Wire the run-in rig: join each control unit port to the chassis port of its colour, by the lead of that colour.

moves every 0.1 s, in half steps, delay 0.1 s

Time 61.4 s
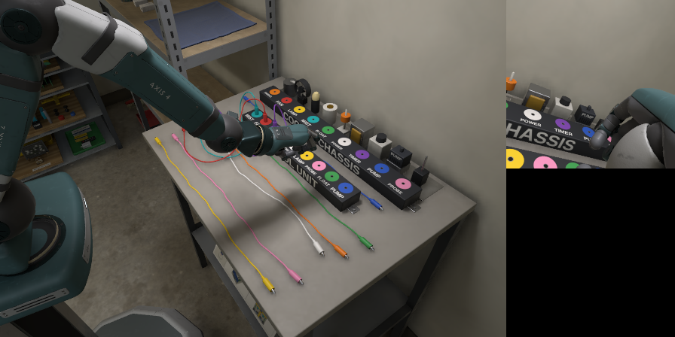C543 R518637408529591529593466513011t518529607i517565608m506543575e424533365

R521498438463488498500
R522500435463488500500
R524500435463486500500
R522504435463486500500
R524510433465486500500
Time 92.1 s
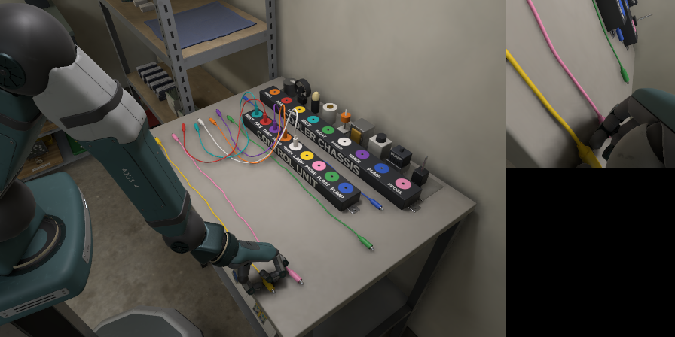C543 R494669340522590462590496544011t518529606i518565607m507544575e433536345

R500504500t500504501i500496500
hold
R500504500i500496501
Rt501503501i501496501
Ri501496501
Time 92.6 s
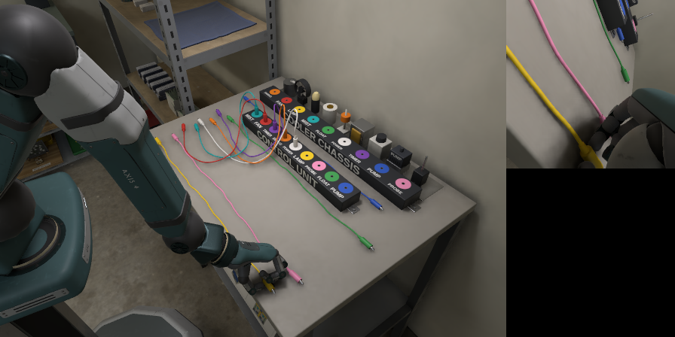C543 R494669340522590462590496544006t517532606i518562607m507543575e433537345

Ri501495500
Rt500497500i500495500
Rt501502498i500497498m500500499
Rt502511494i502490494m500500497
Rt503519490i504485490
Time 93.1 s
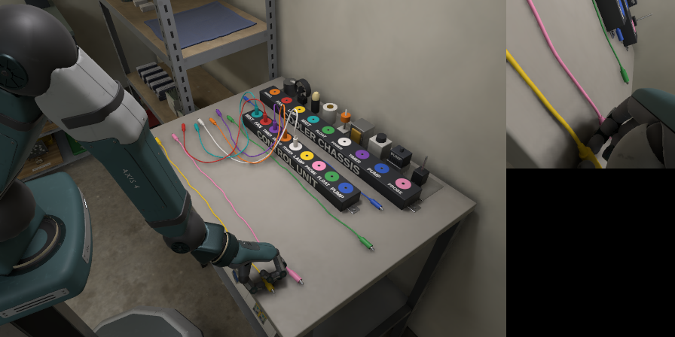C543 R495669341523590462590496544003t517533606i518557607m507543574e433537345

Rt503519489i504483489m500500497
Rt502519489i504482488m500500497
Rm500500497
Rt502518490m500500497
Rm500500497
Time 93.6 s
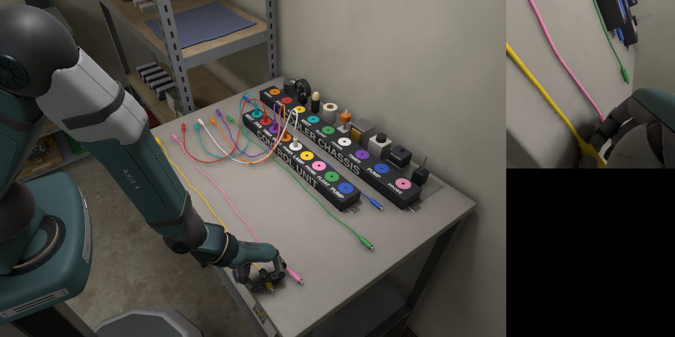C543 R494669340523590462590496544000t518537604i519557607m507544570e433537345

hold
R498500500i504481488m500500497
R497486505502500500500
R498468511506502499500m500500497
R504452518513510495500t501514493i503484490m500500497
R507446523523518493500t501510495i502488493
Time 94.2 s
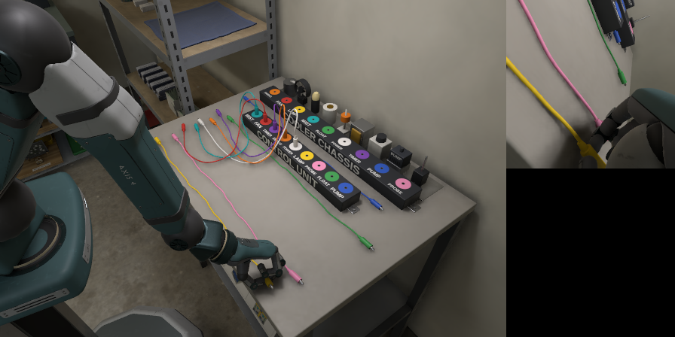C543 R494666342523590464590495544000t518537605i519557607m507544565e430535346

R511446528529520491500t500506497i501491495m500501498
R513446530530522489500
R516446533532520489500
R517450537533520491500
R516456542533518491500
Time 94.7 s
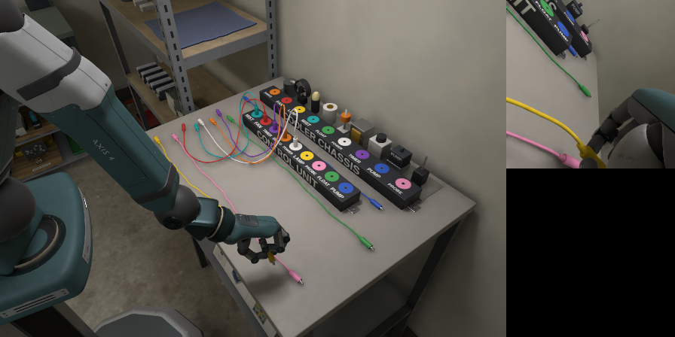C543 R497652349526595482595479524000t517536605i518557608m507545562e419528348

R517462547535516490500
R520468553535516492500t502509496i502490494m500500501
R521474557537514492500t502511495i502488492
R522482563538512494500t502513494i503486491
R524488568538510494500t502515493i502485490
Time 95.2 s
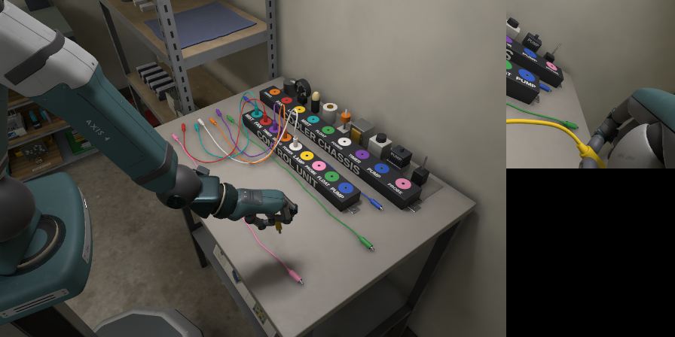C543 R502642363532594508595468501000t517536605i520557608m507545563e414526351

R525494574538508496500t504516491i499484488
R525498576540508495500t504518490i502482486
R525500576540508495500
R525500574538506497500t504518490
R525500574539506499500
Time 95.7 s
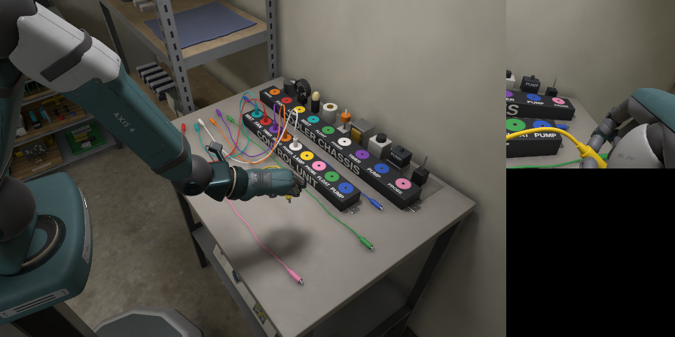C543 R509640382538585536593467482000t517536605i519557607m507545563e421529356

R525500574541506499500
R525500574541506499500
R525500574539504501500
R525500572540504503500
R525500572540504503500t503516492i504483488
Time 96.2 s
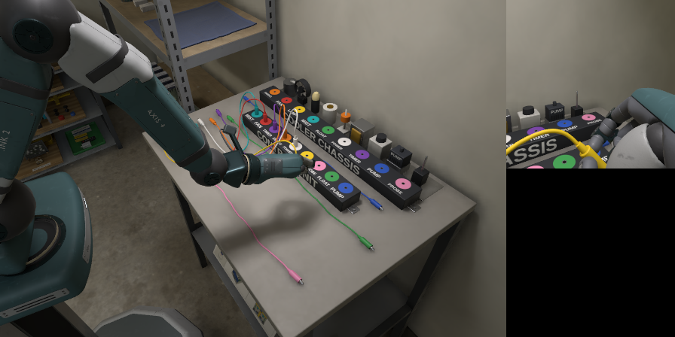C543 R516640402540568562591476466000t517536605i519557607m507545563e429536364

R525502572540504503500t503514493i503484489
R525506572538502504500t503512494i503486490m500501499
R527516574538502506500t502510496i502488492
R527526574536500506500t502508497i502490493
R523536567528500506500t501509497i501489493
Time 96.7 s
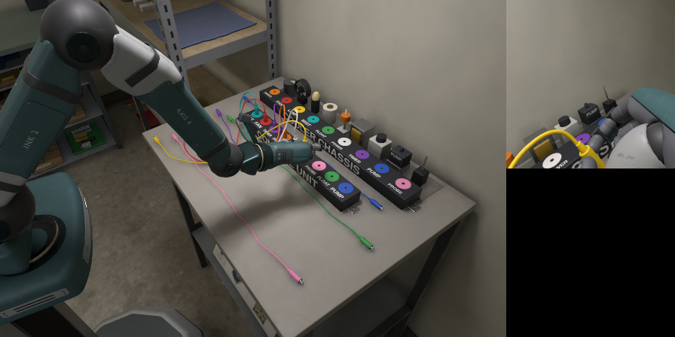C543 R523640422540544580591494458000t518536605i520557607m507545562e436545373

R517538549519498504500t502512495i499487491
R510524526511500502500t502514493i501486490
hold
R500500500t502509496i501490493
Rt502507497i501491494
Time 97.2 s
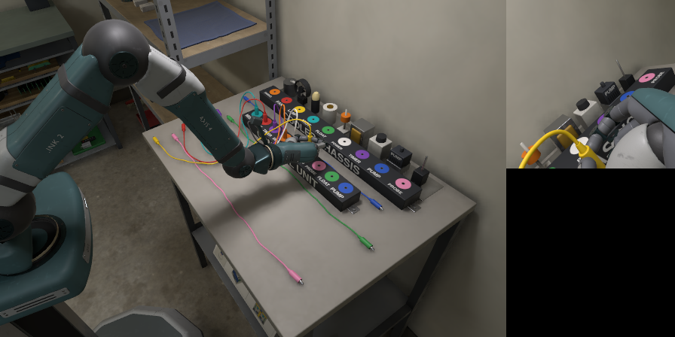C543 R527647433538532586591503458000t518536606i520556607m507546562e442554380

hold
hold
hold
R497512503500500500500
R495526503
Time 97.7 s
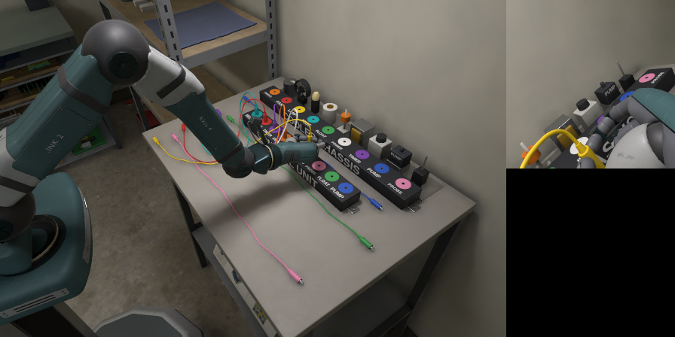C543 R526647433538532586591503459001t518535606i520556607m507546562e442554380

R497530503
R498526500500500500500
R500518500
R498512500
R496506499
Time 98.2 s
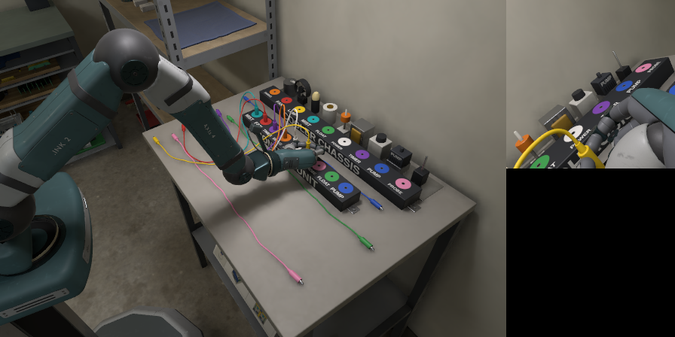C543 R526653434538532587591503459001t518535606i520556607m507546562e445559381

R493504497
R491502496
R493504495
R497504497t501510496i501489493m500499501
R501506496t501512494i501487491
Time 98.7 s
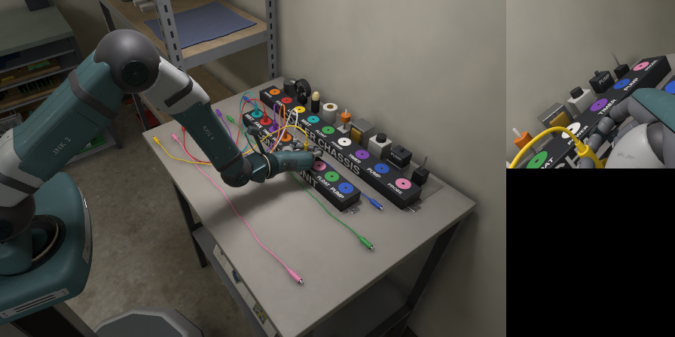C543 R524654433538532587591503459001t519535606i520556607m507546562e445559381

R499508496t501514493i501486490
R498510498t501516491i502484488
R498510498t501518490i502482487
Rt501519490i503481486
hold
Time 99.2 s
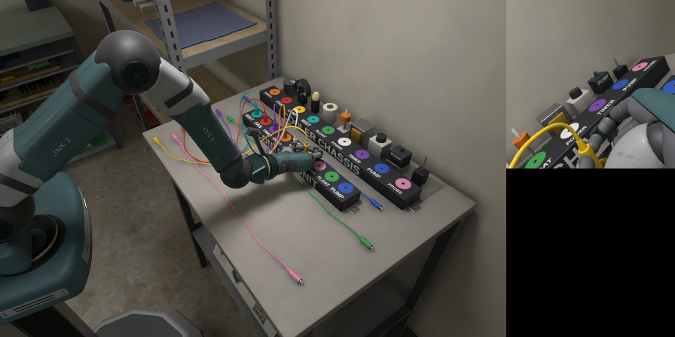C543 R524654433538532587591503459000t520536605i520557607m507545563e445559381

hold
hold
hold
hold
R500496500
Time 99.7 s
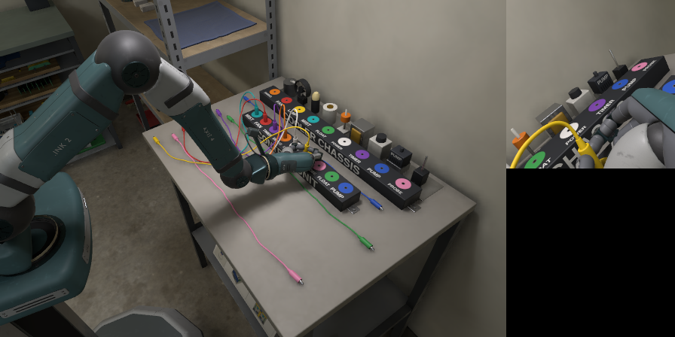C543 R524654432538532587591503459000t520536606i519557607m507545563e445559381

R500482500
R500466500
R500460500t500514492i504484488m500501499
R500472500t499510495i503487491m500501498
Rt499506498i502491494
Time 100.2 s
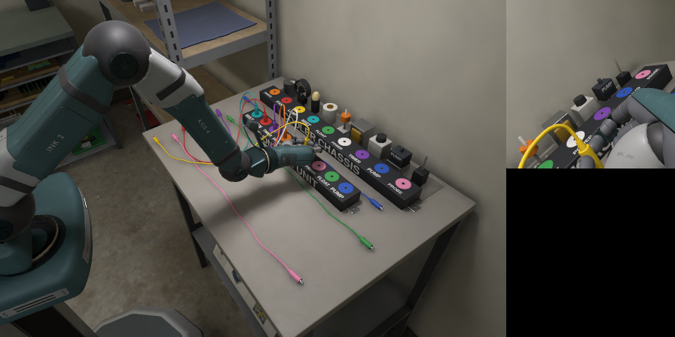C543 R524648432538532587591503459000t519536606i519557607m507545562e442555380

R500498500
Rt500507497m500500501
hold
hold
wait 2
R510512500
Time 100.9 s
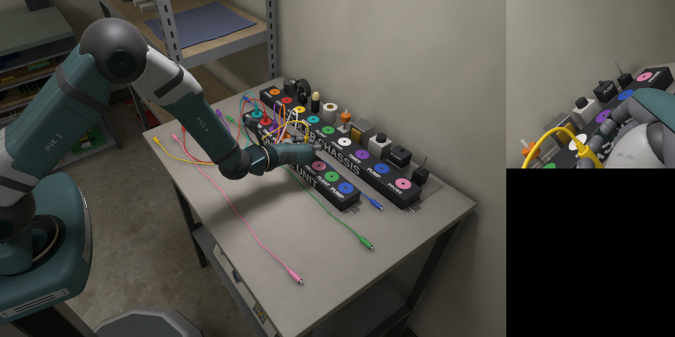C543 R524647433538532587591503459002t518535606i519556607m507546562e442554380

R518524500500502500500
R518530500
R508526498
R502520498
R500514498
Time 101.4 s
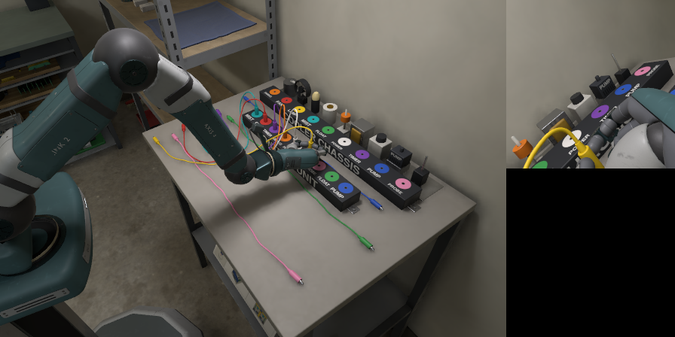C543 R527652433539532586591503458002t518535606i519556607m507546562e445558381

R498506498
R491504496t499509496i502490493
R488504494t499511495i502488492
R488506494t500513493i503486490
R495504497t500516492i503485489
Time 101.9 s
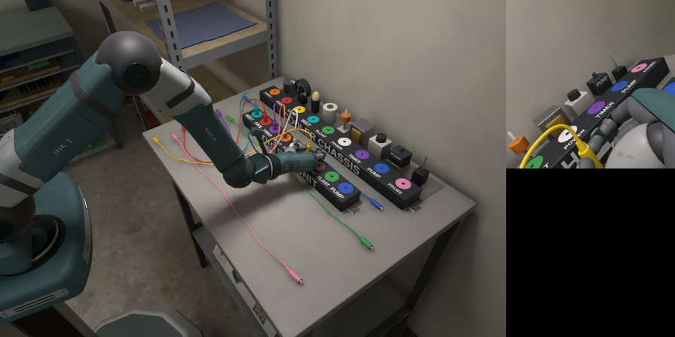C543 R526654432539532586591503458001t518535606i519556607m507546562e445559381

R500504498t501518490i502484487
R498508500t501519489i503482486
R493510504
hold
hold
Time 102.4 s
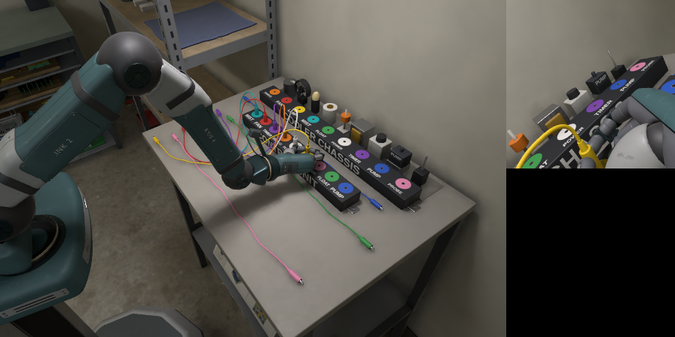C543 R525655432539532586591503458001t518535606i519557607m507546562e446560381

R496508499498500500500
hold
hold
R494510501500500502500
R494514501
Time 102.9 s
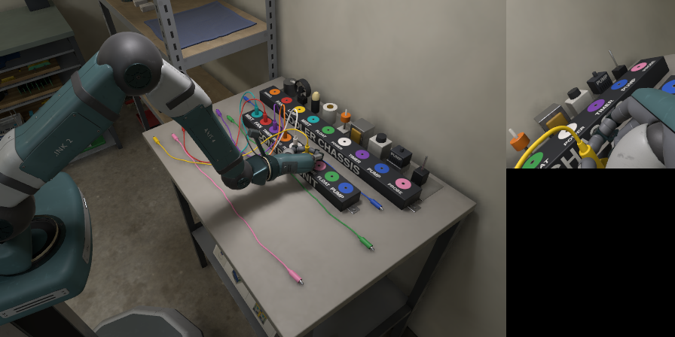C543 R525655432539532586591502459001t517536606i519557607m507546562e446560381

R494518501
R494518499
R494518499
R494518499
R494522499
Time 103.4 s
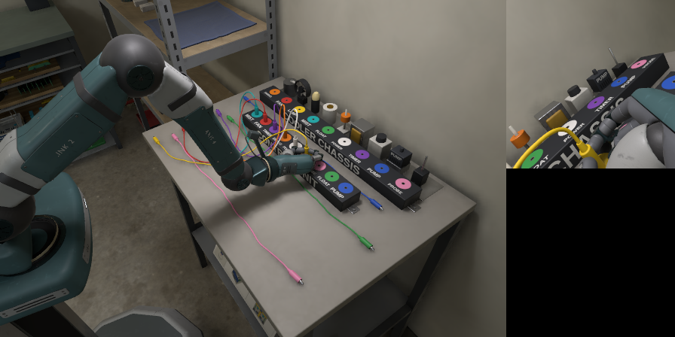C543 R525656433538532587591502459000t517536605i519557608m507546562e446561382

R496524499t503518489i504481487
R495524497
hold
hold
R496512499t501514493i503485491
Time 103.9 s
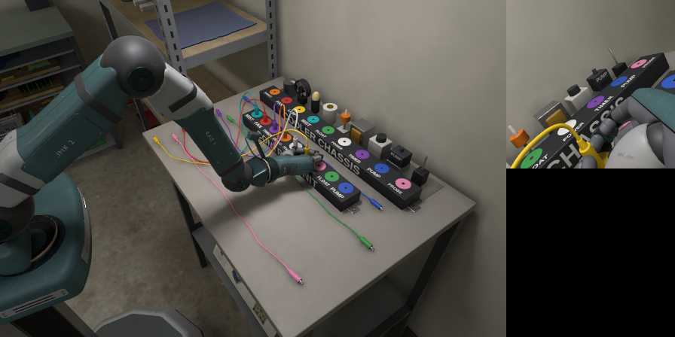C543 R525656433539532587591502459000t519537604i519557608m507546562e447562382

R500502500t500505498i501494497
R500502500t500499500i500501500
Rt500497501i500503500
Rt500495501i499505500
Rt499492501i499507500m500501504
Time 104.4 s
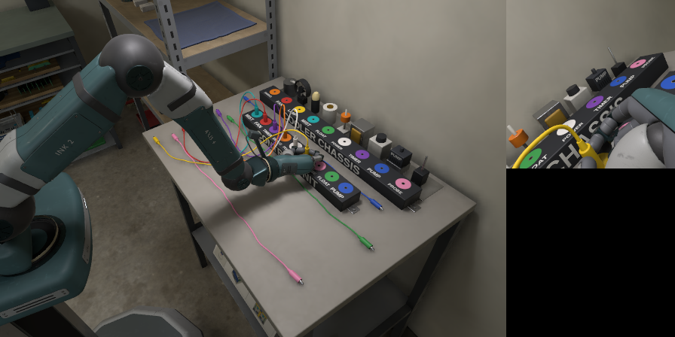C543 R525656432538532586591503459002t518535605i519559608m507546562e446561382

Rt499493501m500498508
R498498498t500497501i500503500m500498511
R492486483500502500500t500500501
R486470466498504500500m499499509
R481448453491504498500t500501500m499500505
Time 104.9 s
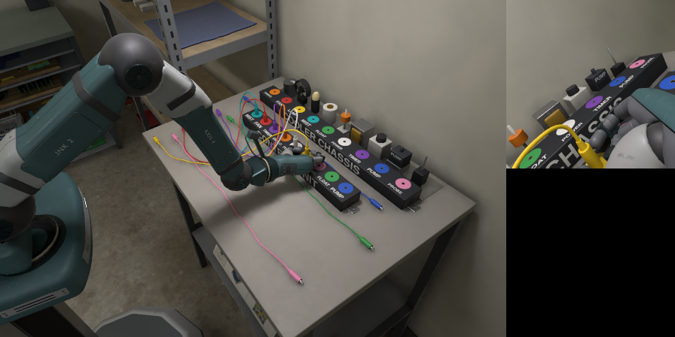C543 R524655431539533586591503458012t518528606i518566608m507543572e446560381

R480436447483502496500m500500501
R484444446474500496500
R489460449466498495500
R492472455462494494500m500500499
R494476456462494494500
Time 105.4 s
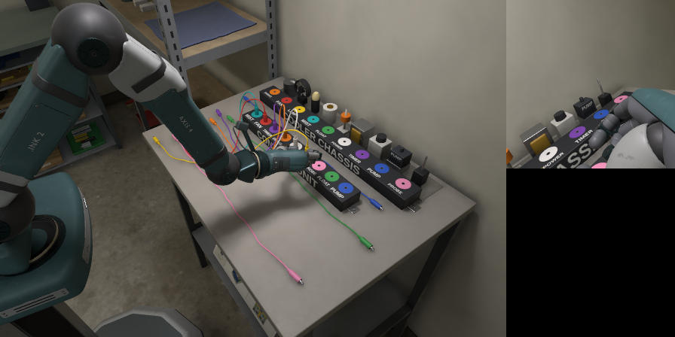C543 R520643418541546579590492458011t518529607i518566608m506543575e437545372

R494478454462494494500
R492482455462492496500
R494484454462492496500
R494486454463492498500
R493490452463490498500
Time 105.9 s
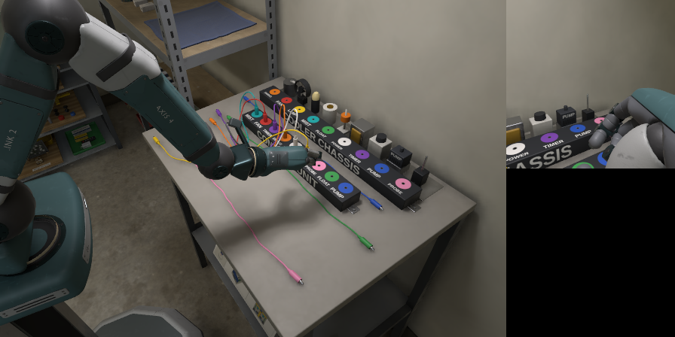C543 R518639405539569561592475469011t518529607i518566608m506543575e429536365

R491492453463490498500
R493494452463490498500
R493494452463488500500
R493496452461488501500
R493498452464488502500
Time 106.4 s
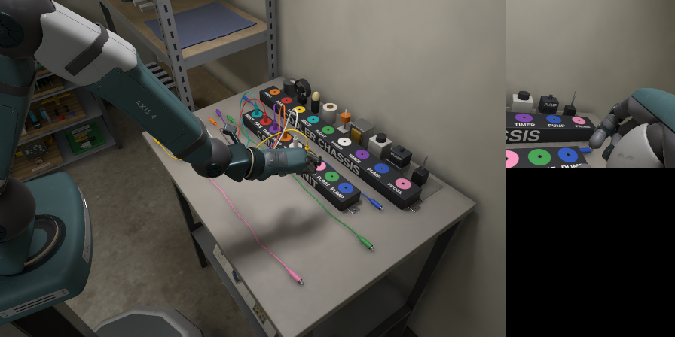C543 R516637392536585538593466488011t518529607i518566608m506543575e422531359

R493498452464488502500
R493500450464486502500
R493498450464486502500
R493500450464486504500
R493502450464484504500
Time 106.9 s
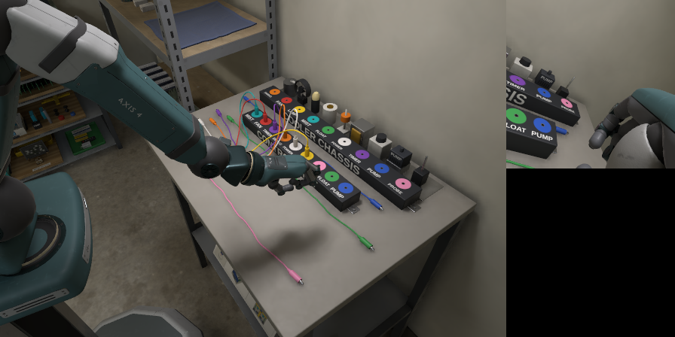C543 R514637379531594512594467510011t518529606i518566608m506543575e418528355

R492504448464484504500
R492510446466484506500
R491516443466484506500
R490528439465484508500
R489542433465484508500
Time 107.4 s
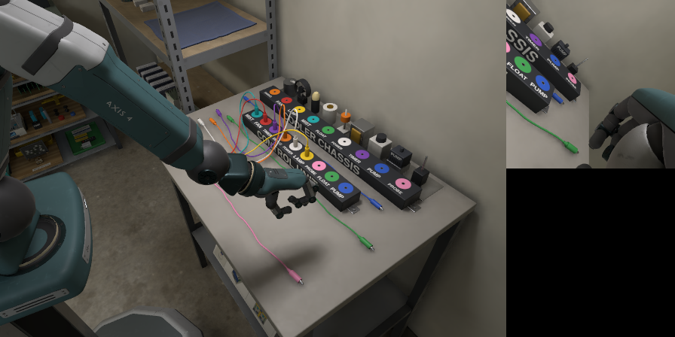C543 R512639366528595489592476531011t518529606i518566608m506543575e416527352

R490560430469486507500
R490570430473490508500
R493566440481494506500
R494550456486496503500
R495528477492498502500
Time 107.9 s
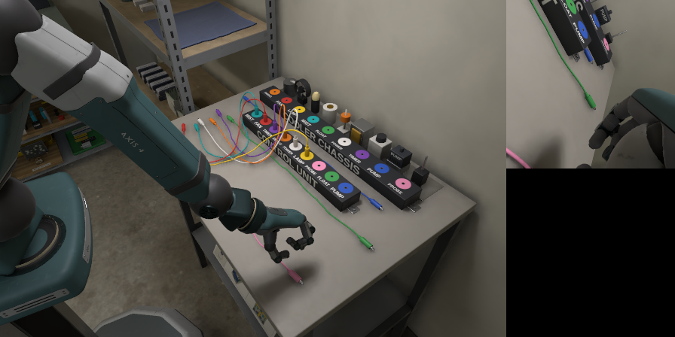C543 R509654347524591466588494547011t518529606i518566608m506543575e425531348

R498510490
hold
hold
R502518500
R503536497
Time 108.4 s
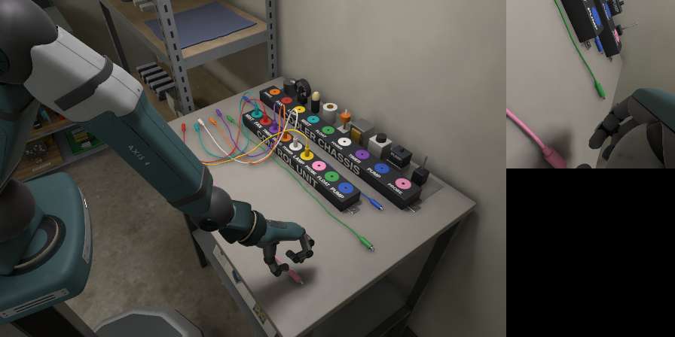C543 R508657344524590463588496548011t518529606i518566608m506543575e428533347

R503548497
R504546499
R502536500
R500526500
hold
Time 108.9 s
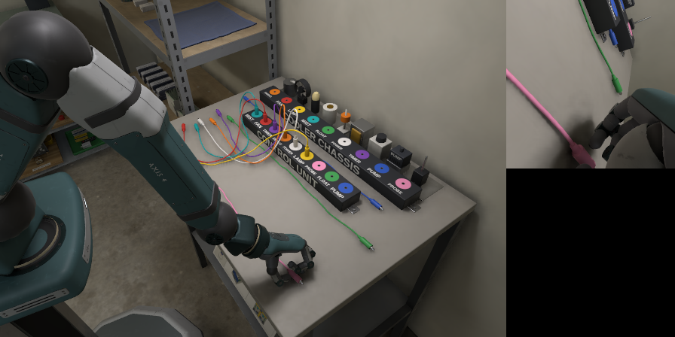C543 R509667344524590463588497548011t518529606i518566608m506543575e436539347

hold
Rt500504500i500495500
hold
Ri500495500
R500504500i501495500
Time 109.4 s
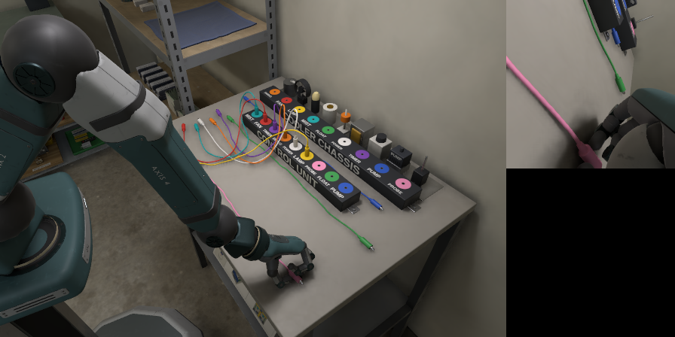C543 R509669344524590463588496547007t517531606i518563608m506543575e437540347

Rt501502500
Rt501498501i501496501
Rt501496501i500498501
Rt501506497i501494497m500500498
Rt502515493i502487492m500500497
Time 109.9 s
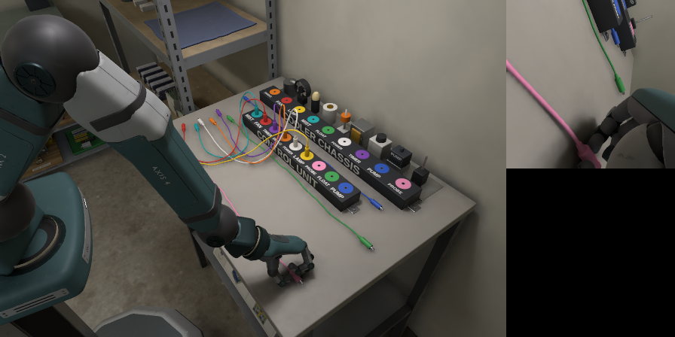C543 R509668344524590463588496547003t517533606i519558608m506543575e437540347

Rt503521488i504483488m500500497
Rt502519490m500500497
Rt502518490i501482488m500500497
R500504498m500500497
Rm500500497
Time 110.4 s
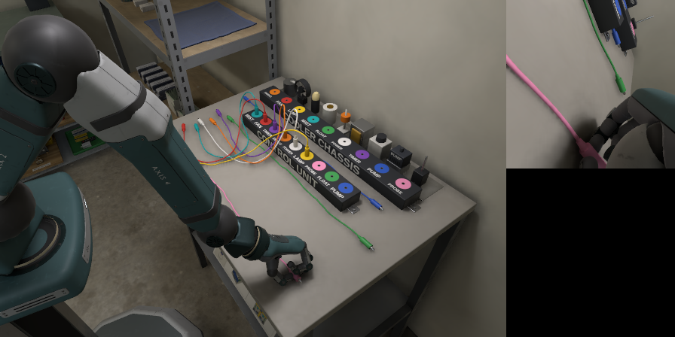C543 R509669344524590463588496547000t517536604i519557607m506543570e437540347

Rt503517491m500500497
hold
Rm500500497
hold
R498494500
R497478505502502500500m500501498
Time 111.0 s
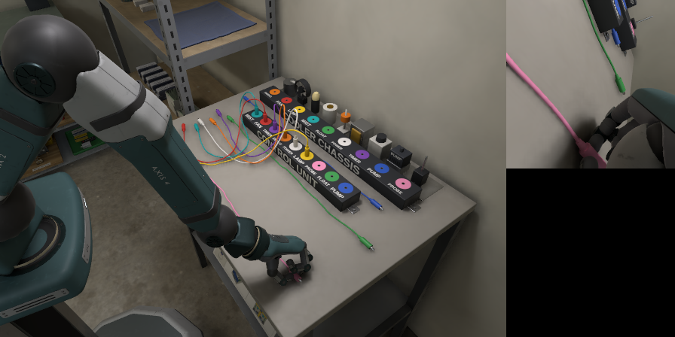C543 R509669344524590463588496547000t517537604i519557607m506543565e437540347

R501460512510508498500t503515492
R504450518519516494500t503512494i503485491m500501498
R507446521525520492500t502508497i502489494m500501498
R510446524529522491500t502506498i502491495
R510446526531522491500
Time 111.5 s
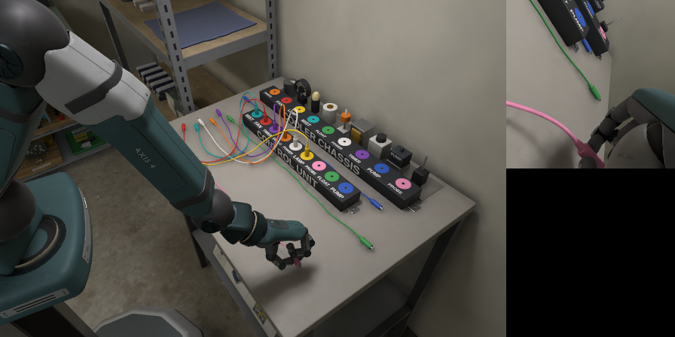C543 R510658348524593474592486536000t518536605i521557608m506545562e430535348

R511450530533522491500t501507497i498491494
R513456532533522491500
R514460536533520491500
R513466540535518492500
R514472546535518492500
